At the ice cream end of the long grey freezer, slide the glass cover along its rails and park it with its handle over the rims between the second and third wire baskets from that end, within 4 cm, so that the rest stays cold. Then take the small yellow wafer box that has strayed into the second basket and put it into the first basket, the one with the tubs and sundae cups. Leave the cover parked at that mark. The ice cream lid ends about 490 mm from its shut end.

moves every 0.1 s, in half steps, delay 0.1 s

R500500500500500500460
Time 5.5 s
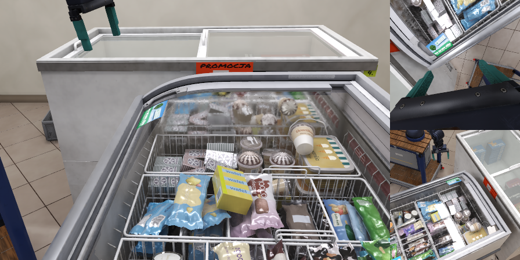C528 R435545459515599505459511409110e332413419

R505506509499498496460
R510516522497496490460
R520534544493492481500e528504521
R532552564488490470460e550510526
R539562578484488465464e566516532
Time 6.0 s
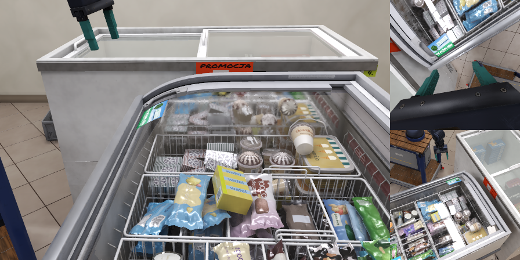C528 R436546461517598505461511409080e334413420

R541564584486486462500e572518539
R539562585486486462500e576522544
R536560581486486464500e579526541
R536558581486486464500e584530544
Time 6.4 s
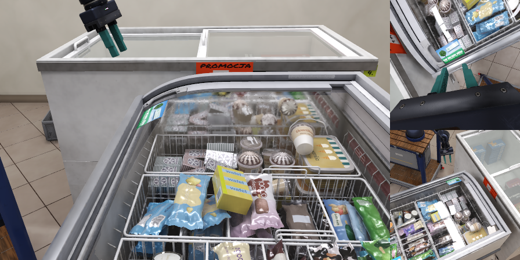C528 R442557473536593498470510405034e344416425

R536558580489486466500e590538542
R539560585488486462500e603550539
R546568595485484459500e629574532
R549572607483484453500e649596533
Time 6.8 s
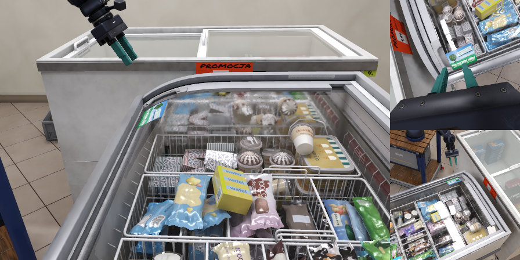C528 R447565484551586495477508403034e358421432

R550572609483482453500e653610538
R543564600486484456500e634602551
R533550578489488466500e598578559
R523534554493492475500e565554551
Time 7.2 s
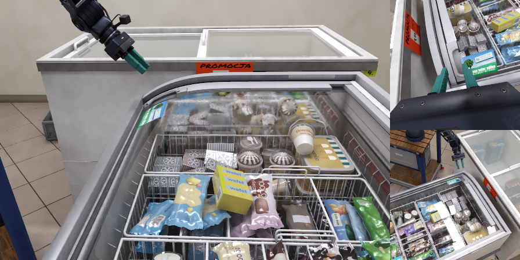C528 R455577501572569493488502401034e381436437

R513518532496494485500
hold
hold
hold
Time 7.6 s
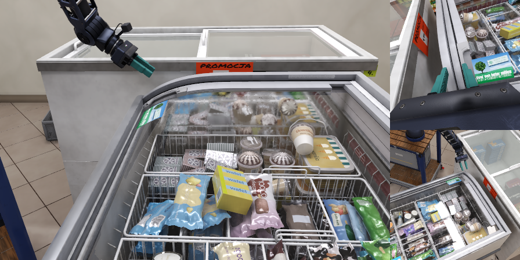C528 R458582508579561494492500400034e389443444

hold
R510514491
R520528482
R534546472
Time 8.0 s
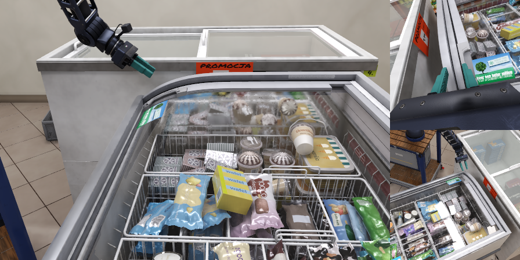C528 R459582508579561494493500400034e389444444

R541556466
R543560468e543554474
R540554473500498500500e539552477
R535548483e535546483
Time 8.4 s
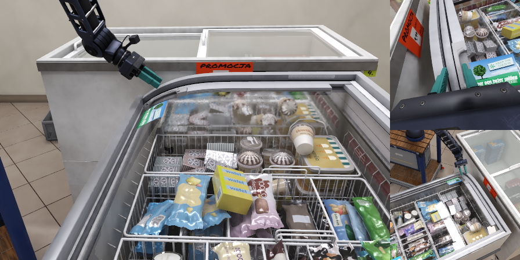C528 R465591503579561494493500400034e395450441

R528540490e528538490
R520526497e520528497
Re512516499
hold
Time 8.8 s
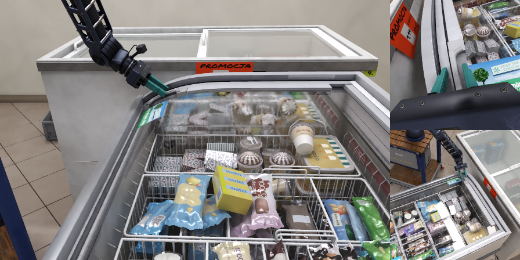C528 R469597502579561495493500400034e400457439

R502502499498500501466
hold
hold
hold
hold
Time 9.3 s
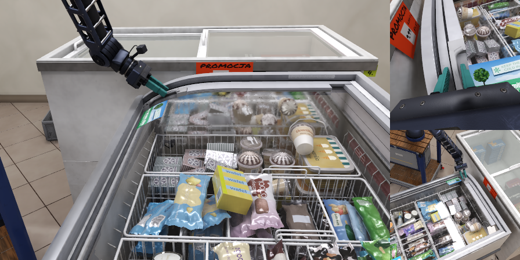C528 R469597502579561495494500400016e400457439

hold
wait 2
R502502483
R500502467
R499502442
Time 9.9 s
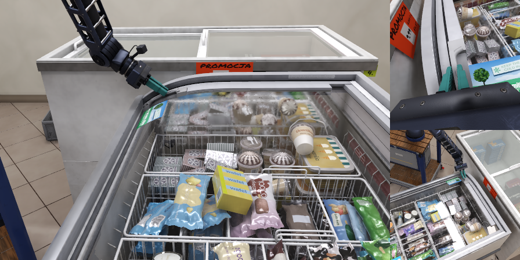C528 R469597502579561495494500400012e400457439

R496502416
R495502396e475488430
R495502379
R494502367
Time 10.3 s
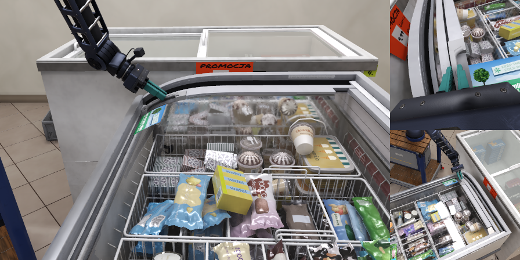C528 R469597493579561496494500400012e398456433

R494502359
R493500355
R492500353e453488409
R492500353
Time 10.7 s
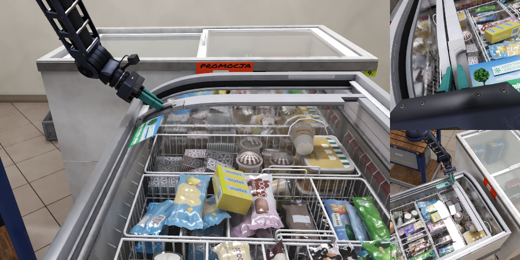C528 R467597473579561496495501400012e392453419

R493500357
R494500367
R494500377e452508403
R494500386e445530370
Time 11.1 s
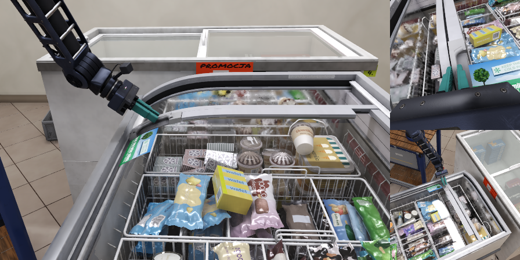C528 R466597450579561496494500400012e384452405

R494500386e432554336
R493500382e417570319
R493500373e402580317
R493500365e389584323
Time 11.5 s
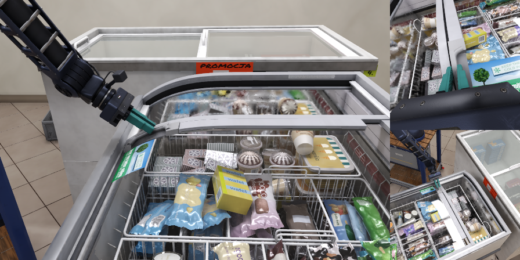C528 R465597434579561496494500400012e375458383

R494500359e380582337
R493500355e377576357
R492500353e379568379
R492500353e382558399
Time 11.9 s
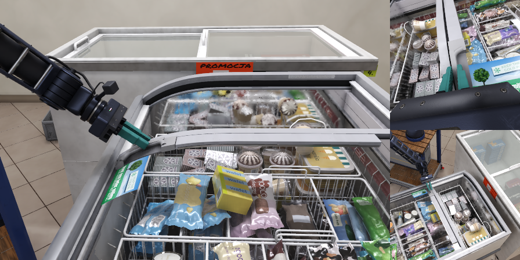C528 R464597414579561496495500400012e357470358

R493500357e391550415
R492500361e399540432
R494500375e414532448
R494500392e430524461
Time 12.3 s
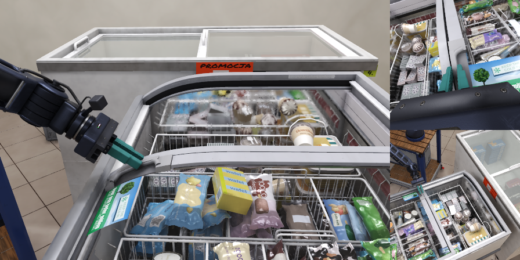C528 R462597394579561496495500400012e340478343

R495500412e447516473
R496500431e460512482
R497500451
hold
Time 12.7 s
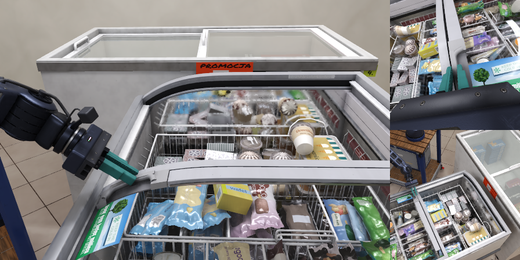C528 R461597382579561496494500400012e330481338

hold
hold
R500500492498502501520
hold
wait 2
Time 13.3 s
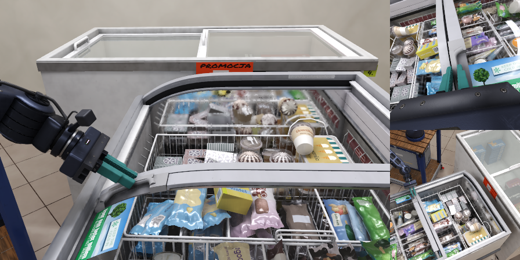C528 R461597379579561495494500400012e329482337

hold
hold
R500498500
R501484502e489498497
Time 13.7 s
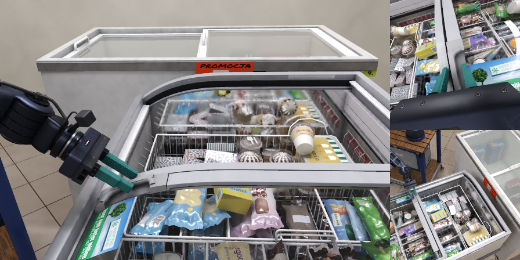C528 R461597378579561495493500400032e329481338

R499464502500500500540e479492497
R505436509501506502540
R513416519501516504534
R537422531503532510500
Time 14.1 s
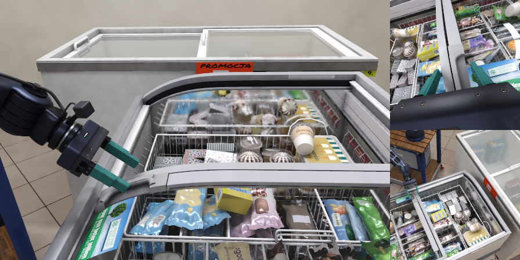C528 R461591379579561493492500400072e327480338

R563446541504548515500e620392615
R583472548505560519500e655414631
R592488552504566524500e668444633
R593496554504568524500e666472628
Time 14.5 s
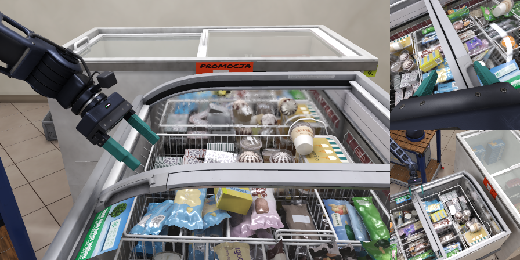C528 R469583384572567480472500404087e341464353

R593500554505568526500e659498617
R590504557505568526500e652522606
R590504559505570526500e646544598
R589508561505570526500e643564592
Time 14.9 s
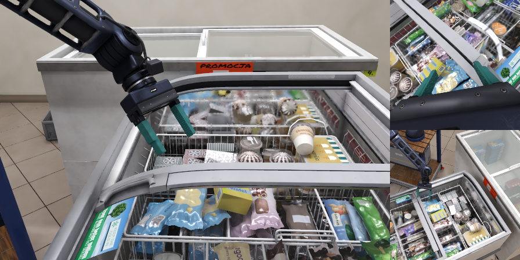C528 R486583393548576457436497423087e366461371

R589512561504568524500e640580589
R586520560504568524500e636596590
R584530558504566524500e632608593
R580546553504566524500e629624596
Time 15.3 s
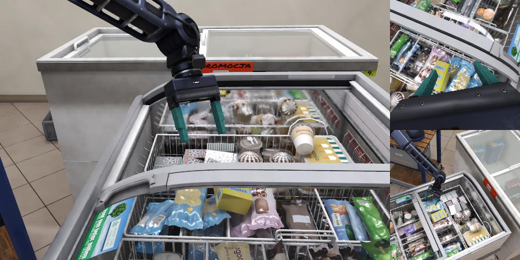C528 R500585402519582446414488451087e387472385

R577564548504564524500e621640598
R569584540503558520500e610650593
R558598530503552518500e593652587
R542592520502540514500e571632572
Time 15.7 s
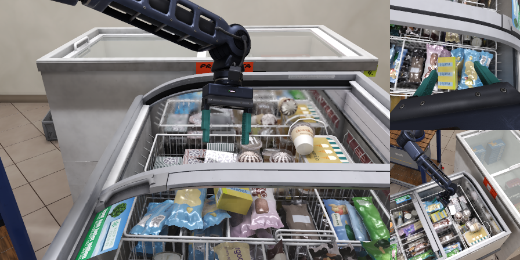C528 R511595409490584447404478482087e407493399

R531574515503530510500e550606557
R519546507502518506500
R511524503
hold
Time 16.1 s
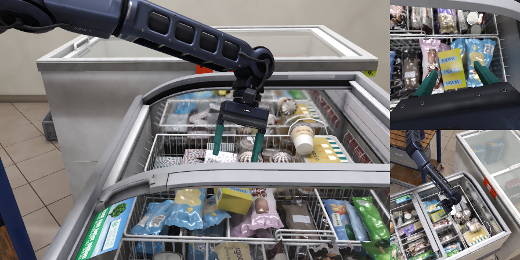C528 R516606411477584450404472498087e417511409

hold
R500502500
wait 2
R500514500
R500532500501500498500
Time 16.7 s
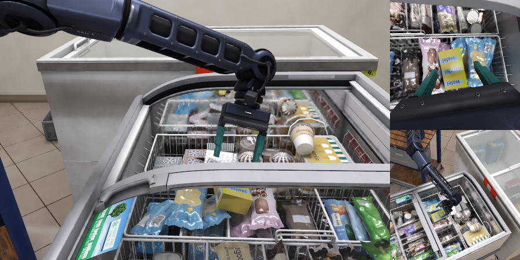C528 R517607411477584451404472498087e417513410

R499556498
R498572499503500497500
R495578497e504544493
R491576498501500498497e501542489
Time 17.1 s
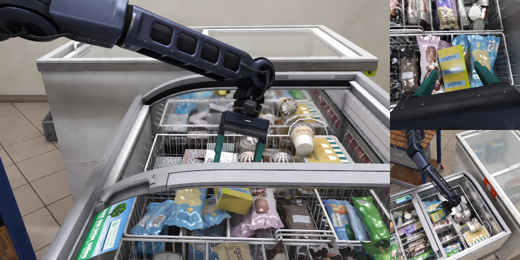C528 R517612411477584451404473498087e418516410

R488566495
R489554497
R491540498500500500497
R494522500500500500496
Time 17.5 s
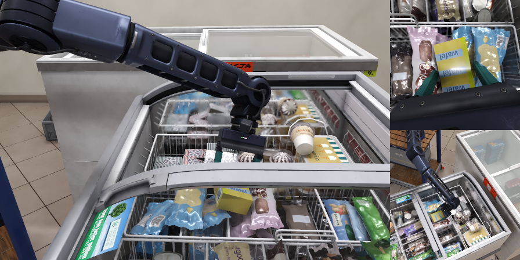C528 R515625410478585452403474498084e418522409

hold
R498502501500500500497
hold
R500500500500500500497
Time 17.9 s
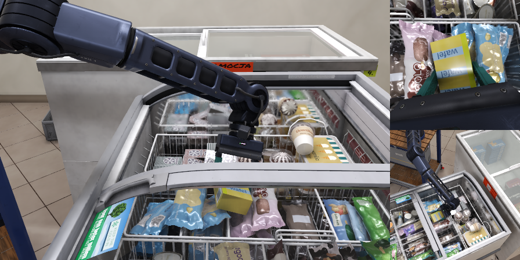C528 R515627410478585452403474498077e418523409

hold
R500500500500500500497
hold
R500500500500500500497
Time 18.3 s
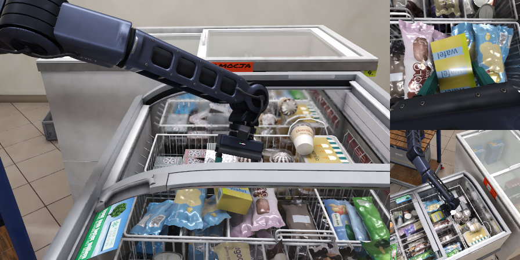C528 R515628410478585452403474498075e418524409

R500500500500500500497
R500500500500500500497
hold
R500498500500500500497
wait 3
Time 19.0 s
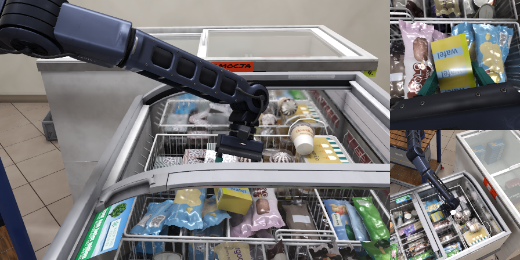C528 R515628410478585452403474498075e418524409

hold
hold
R502476499
R502452501500500500497
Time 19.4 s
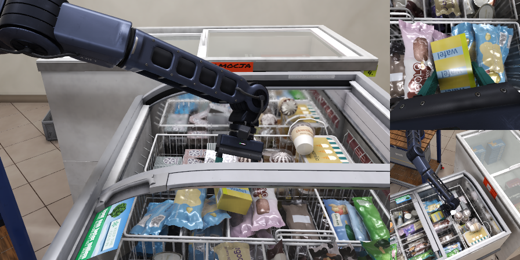C528 R515628410478585452403474498075e418524409

R502420506501500498497e489450490
R494402518501502498497e484432486
R472410543502504491500e475416476
R447430572503504487497e470406473
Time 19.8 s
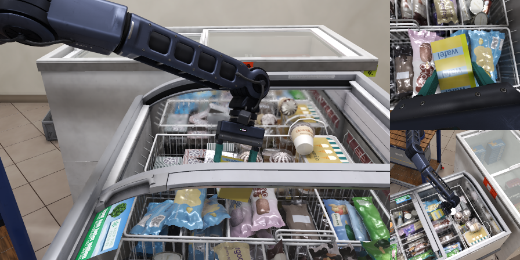C528 R515618411479585452403475498074e417517408

R422466595504506482497e467410469
R409492609505506480500e469420475
R402512615505508480497e475436484
R400522614506508482500e479448491
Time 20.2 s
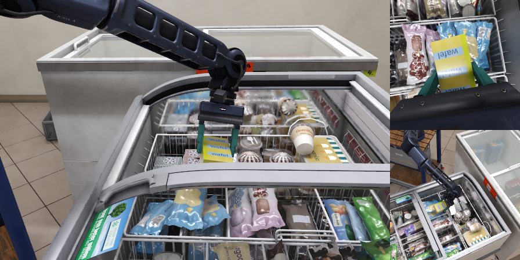C528 R505610424485587454401483500073e412503404

R398530614504508484500e488458501
R400534614504506484500e492468508
R403538611505506486500e498476515
R410538605505504486497e503484520
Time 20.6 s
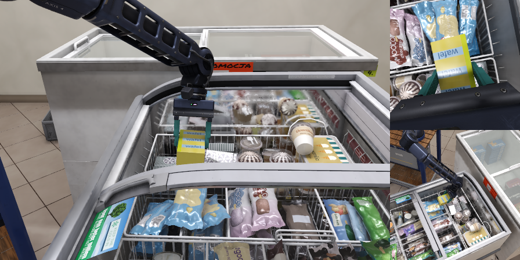C528 R488615444493590456400494504073e410496403

R426532586503504489500e505490519
R443522565
R465514538501502496500
hold
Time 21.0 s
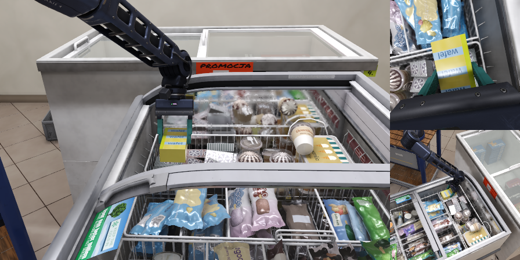C528 R477620456497591458400499506073e410493406

hold
hold
hold
R495512503
R491530506
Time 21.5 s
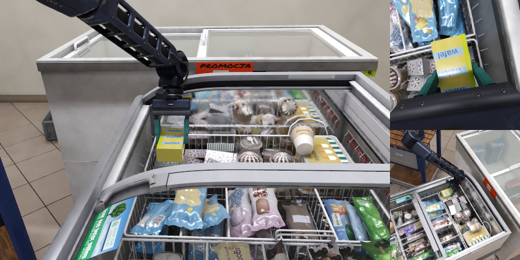C528 R475621458498591458400500506073e410493407

R488552509e514534507
R488568509e519546507
R489574507e519552507
R493572504e519550507
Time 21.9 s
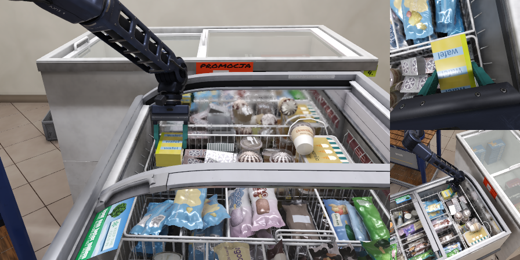C528 R474626459497591458400500506073e412497408

R497560503
R498550501
R500540500
R500536500
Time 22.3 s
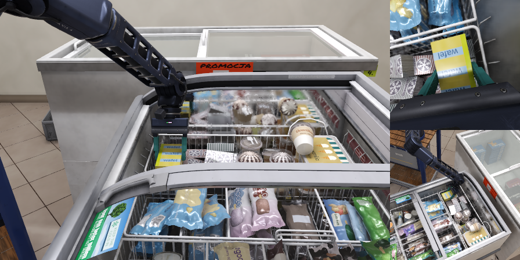C528 R473637460497591458400500506073e415504409

R500524500500500500497
hold
hold
hold
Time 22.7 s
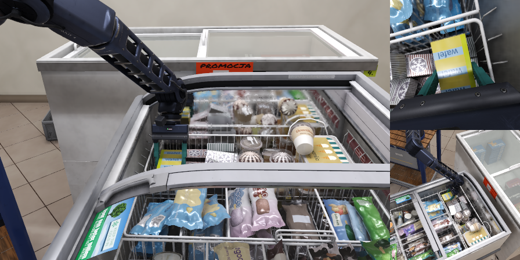C528 R473642460497591458400500506073e416507410

hold
hold
hold
R500502500500500500508
hold
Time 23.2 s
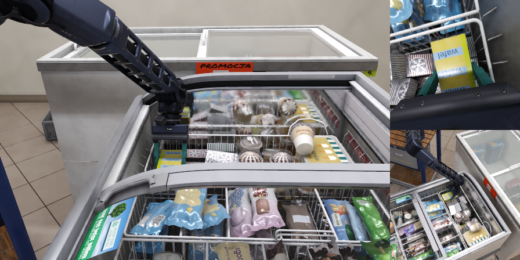C528 R473642460497591458400500506073e416507410

hold
hold
R500490500
R502474499e494484491
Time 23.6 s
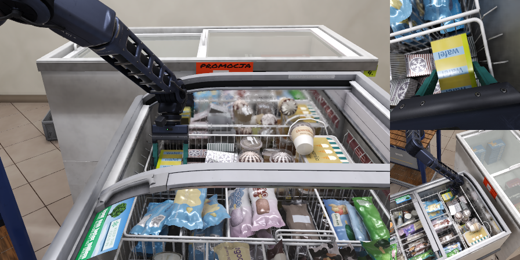C528 R473643460497591458400500506081e416507410

R502446499e487466489
R504416499e479446485
R503392497e473426484
R503376489e466416480
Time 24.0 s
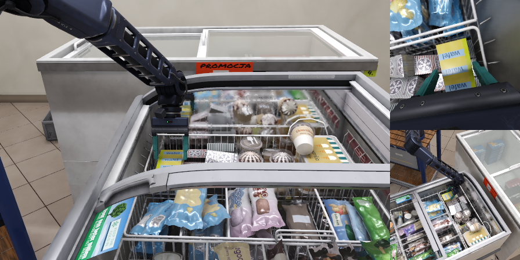C528 R473634460497591458400500506081e414503409

R502368483e458410476
R498364478e454408475
R490364478500500500529e448406475
R479364477e443404474
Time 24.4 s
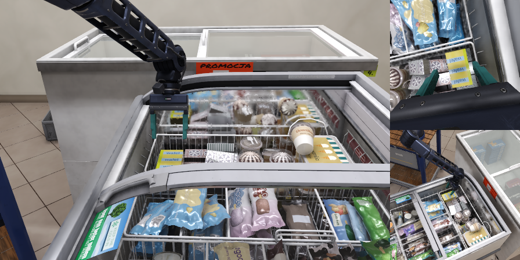C528 R473614457497591458400500506081e409490406

R470370479e439406475
R461380479e438410477
R461396486e443422482
R466420488
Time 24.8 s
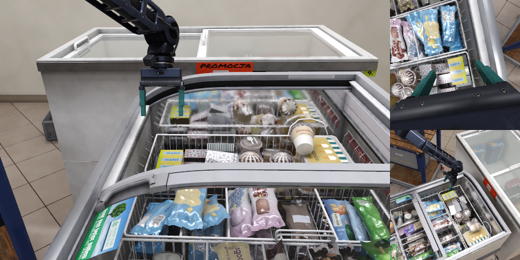C528 R469594454498591458400500506106e399475402

R476446494
R486470495
hold
hold
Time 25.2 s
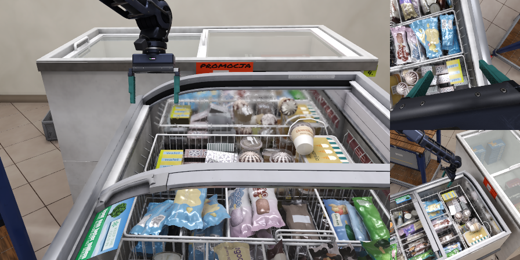C528 R465586453498591458400500506110e393466400

hold
hold
hold
hold
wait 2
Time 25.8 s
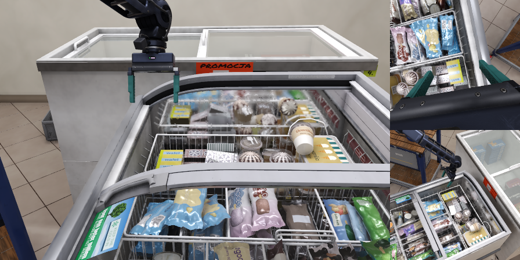C528 R465585453497591458400500506110e393466400

hold
hold
hold
hold
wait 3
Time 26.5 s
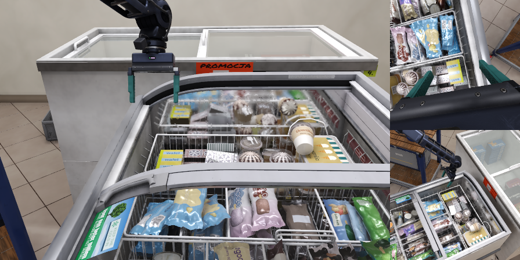C528 R465585453497591458400500506110e393466400

hold
